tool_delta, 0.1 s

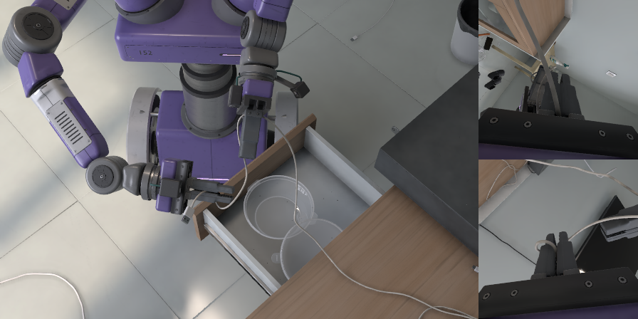R -51 1044 521, 98 0 -19, 16 -56 82, 6. L -12 997 582, -14 39 -91, 16 -90 -41, 4. Camera 1410, -2 87 49, 100 3 0

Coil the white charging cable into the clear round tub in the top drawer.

R487499500500501460494 L505459505500501484503
